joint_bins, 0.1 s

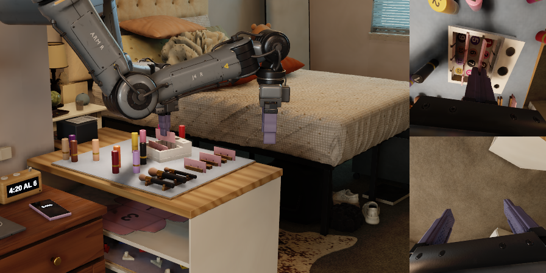R joints 24 -9 -33 83 18 -109 17, 500 7 1078, 0 0 -100, 0 100 0, 94. L joints 3 13 80 71 -35 -86 -96, 171 669 896, 4 -6 -100, 76 65 0, 2. Torso joints 731. Base. Camera 423 -1424 1460, -5 96 -27, 100 5 0

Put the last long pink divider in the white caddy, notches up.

128 128 128 128 128 128 128 255 128 128 128 127 128 129 128 0 128 128 128 128
